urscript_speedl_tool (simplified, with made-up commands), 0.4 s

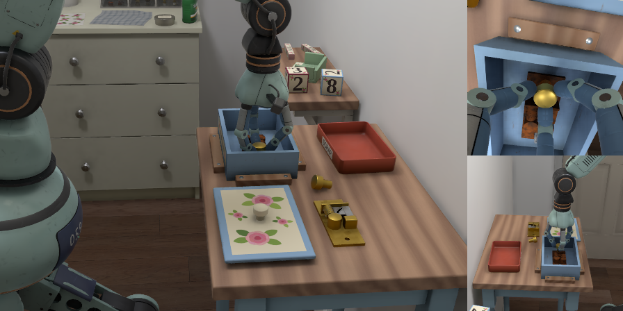R 59 495 978, 0 100 0, -96 0 26, 23, tips 0 -19 146, 17 10 146, -17 10 146. Base. Camera 541, 1 47 88, 100 -2 0

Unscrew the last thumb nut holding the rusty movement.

speedl(in_tool([0.000, 0.001, 0.000, 0.00, 0.00, 1.22]), a=5)
rq_move(203)
set_thumb([0.000, -0.006, 0.000])
set_index([0.005, 0.003, 0.001])
set_middle([-0.005, 0.003, 0.000])
set_base([0.000, 0.000, 0.000])
